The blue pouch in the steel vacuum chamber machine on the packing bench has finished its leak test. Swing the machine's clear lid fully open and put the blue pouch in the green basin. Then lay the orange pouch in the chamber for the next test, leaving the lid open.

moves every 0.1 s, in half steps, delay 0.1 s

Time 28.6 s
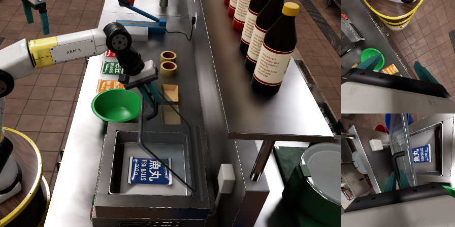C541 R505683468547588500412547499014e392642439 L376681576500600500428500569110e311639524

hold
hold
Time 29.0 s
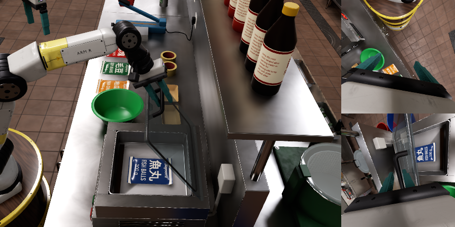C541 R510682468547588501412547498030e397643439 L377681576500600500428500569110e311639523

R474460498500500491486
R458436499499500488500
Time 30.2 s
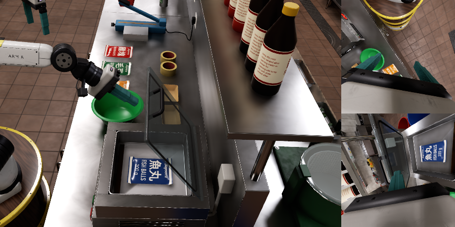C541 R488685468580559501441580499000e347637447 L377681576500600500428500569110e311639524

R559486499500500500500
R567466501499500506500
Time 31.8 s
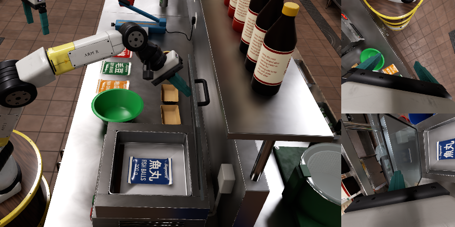C541 R529671469569573501427569498000e404647437 L376681576500600500428500569110e311639524

R491538500499500506516
R474570498501500516500
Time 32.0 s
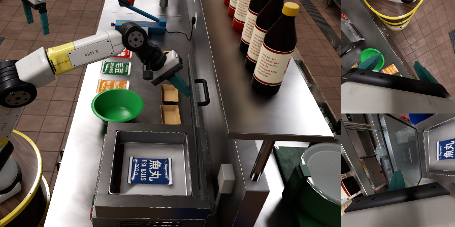C541 R529671469569573501427569498000e403647437 L376681576500600500428500569110e311639524

R454582497501500521524
R445598494499500524500
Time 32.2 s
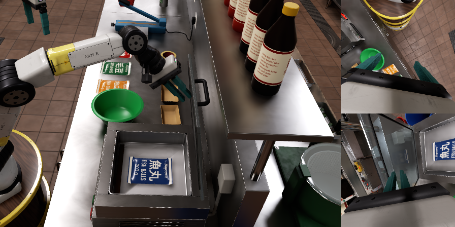C541 R526678469565576501424565499016e402646437 L377681576500600500428500569110e311639524

R434594498501498525513
R435596496500500527500
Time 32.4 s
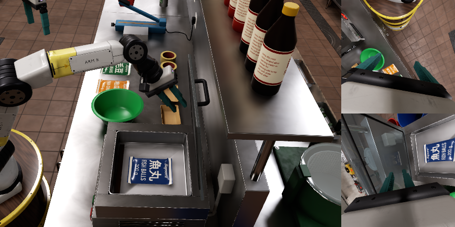C541 R520692469556583501417556498039e399645436 L377681576500600500428500569110e311639523

R441602497499500529511e510506489
R451606500499500529500
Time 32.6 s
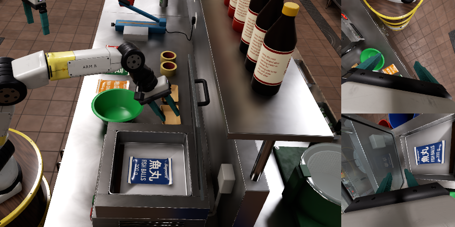C541 R514700468550587501413550498042e398644436 L377681576500600500428500569110e311639523

R456606498499500529508
R464608500500500527500
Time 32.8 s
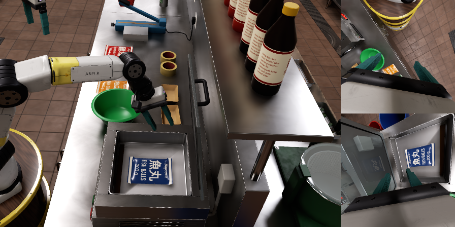C541 R509712468540592501408540498053e400645435 L377681576500600500428500569110e311639523

R471608499500500527509
R479610498499500529500
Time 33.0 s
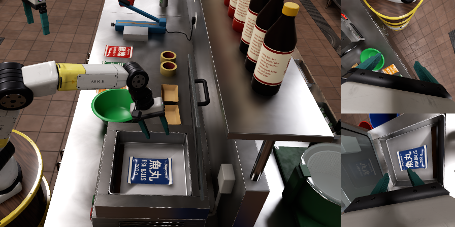C541 R505727468528596500404528498069e407649434 L377681576500600500428500569110e311639523

R483610498499500529507
R487604500500500527500
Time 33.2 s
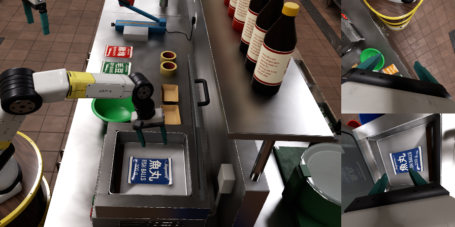C541 R503739468517598500402517498077e414653433 L377681576500600500428500569110e311639523

R488594501502500523503e568554490
R491572500500500518500
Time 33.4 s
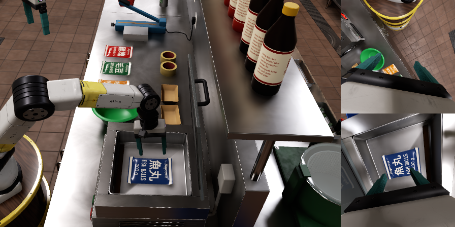C541 R502748468510600500400510498077e418656432 L377681576500600500428500569110e311639523

R492548498499500511500
R496520500500500504500
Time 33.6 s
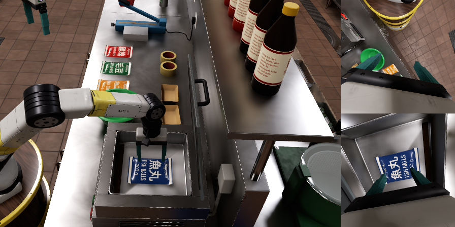C541 R501757468502600500400502498080e424661431 L377681576500600500428500569110e311639523

R496504500
hold
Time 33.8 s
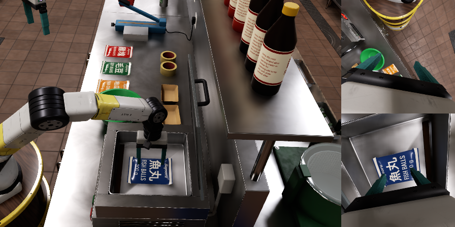C541 R501760468500600500400500498080e426663431 L377681576500600500428500569110e311639523

hold
hold
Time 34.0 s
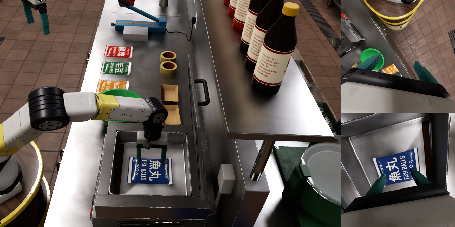C541 R501760468500600500400500498080e426663431 L377681576500600500428500569110e311639523

hold
hold
R497496501
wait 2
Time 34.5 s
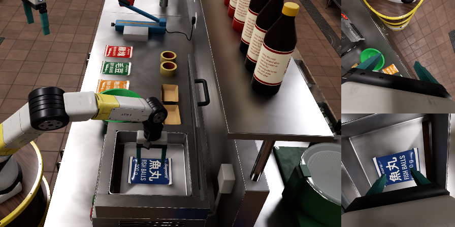C541 R501760468500600500400500498080e426663431 L377681576500600500428500569110e311639523

hold
R496514500
R496532500
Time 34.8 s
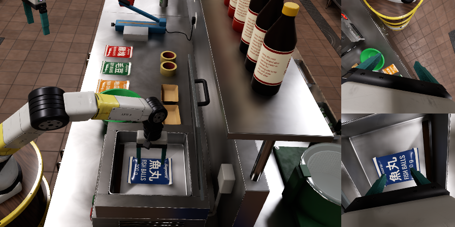C541 R501760468500600500400500498080e426663431 L377681576500600500428500569110e311639523

R496546498
R496554498
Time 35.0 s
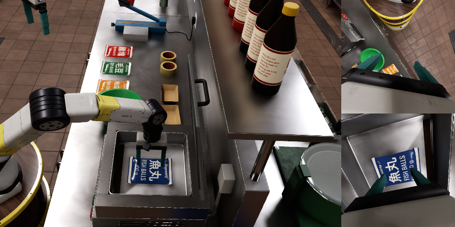C541 R501763468500600500400500498080e427663431 L377681576500600500428500569110e311639523

R496548500
R496536500500500500460
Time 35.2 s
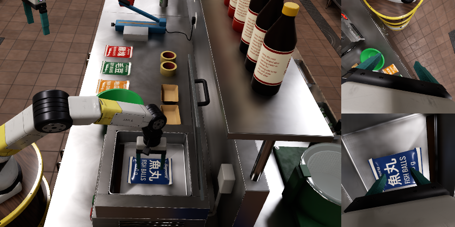C541 R501769468500600500400500498080e429665431 L377681576500600500428500569110e311639523

R496522500500500500460
R498510499500500500460
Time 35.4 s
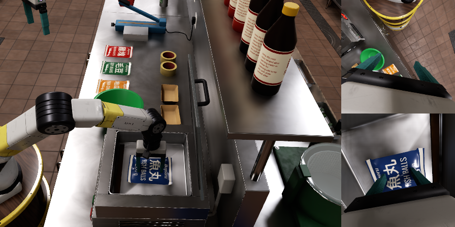C541 R500773468500600500400500498080e430667431 L377681576500600500428500569110e311639523

R498506499
R496506500500500500490
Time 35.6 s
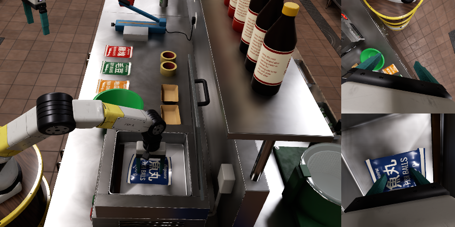C541 R501774468500600500400500498068e430667431 L377681576500600500428500569110e311639523

R496506498500500500490
R496508498500500500490
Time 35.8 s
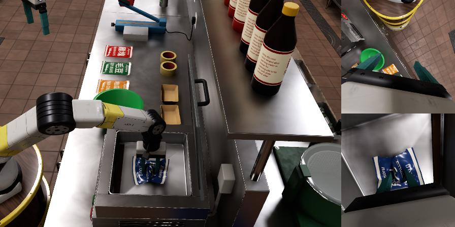C541 R501774468500600500400500498041e430667431 L377681576500600500428500569110e311639523

R496508498500500500490
R496506500500500500490
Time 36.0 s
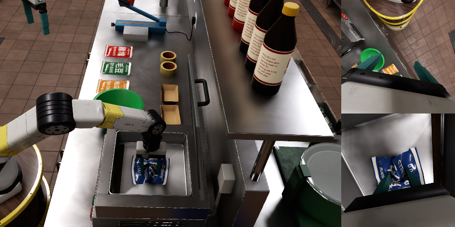C541 R501774468500600500400500498058e430667431 L377681576500600500428500569110e311639523

R496506500500500500490
R498506499500500500490
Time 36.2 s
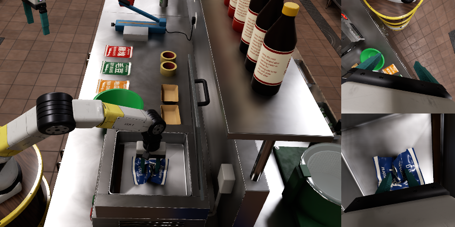C541 R500774468500600500400500498032e430667431 L377681576500600500428500569110e311639523

R498508499500500500490
R496506498500500500490
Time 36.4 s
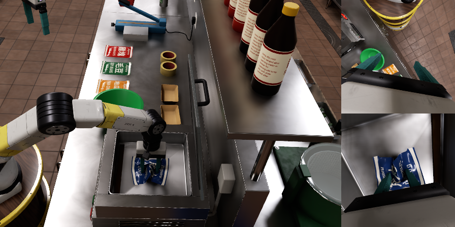C541 R501774468500600500400500498048e431667431 L377681576500600500428500569110e311639523

R496506498501500498490
R496508498501500498490
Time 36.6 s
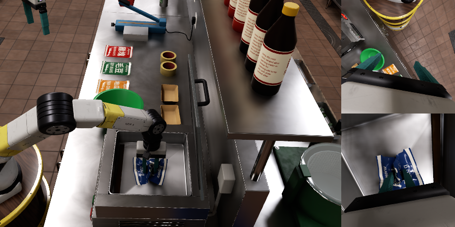C541 R501774468500600499400500498025e431667432 L377681576500600500428500569110e311639523

R496508498502500501490
R496506500502500501490
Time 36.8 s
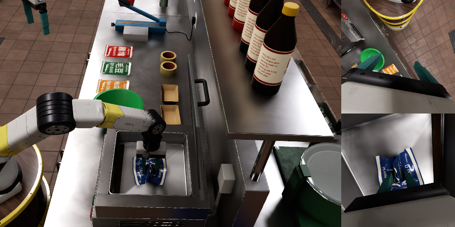C541 R501774468500600500400500498037e430667431 L377681576500600500428500569110e311639523

R496506500500500500490
R496508498500500500491
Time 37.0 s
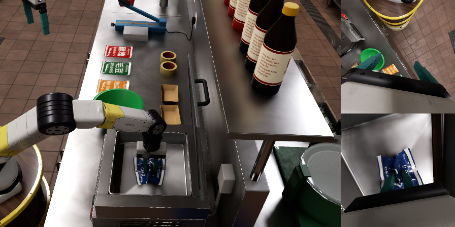C541 R501774468500600500400500498017e430667431 L377681576500600500428500569110e311639523

R496508498500500500490
R496506498500500500490
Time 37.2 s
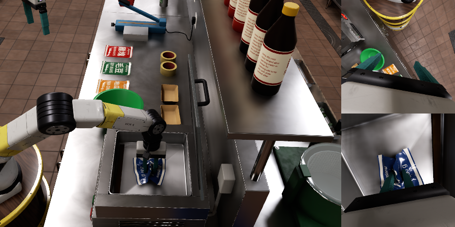C541 R501774468500600500400500498027e430667431 L377681576500600500428500569110e311639523

R496508498500500500493
R496508498502500501494
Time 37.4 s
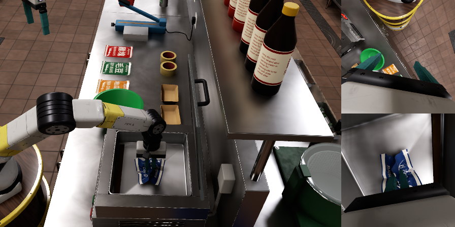C541 R501774468500600500400500498011e430667431 L377681576500600500428500569110e311639523

R496508498502500501493
R496508498500500500494
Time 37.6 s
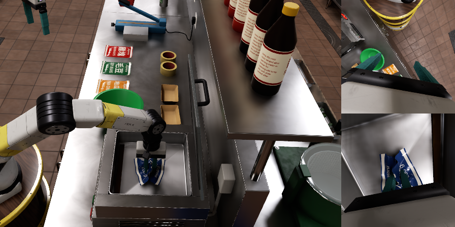C541 R501774468500600500400500498012e430667431 L377681576500600500428500569110e311639523

hold
hold
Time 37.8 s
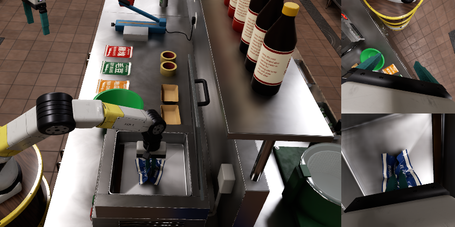C541 R501774468501600500400501497008e430667431 L377681576500600500428500569110e311639523

hold
hold
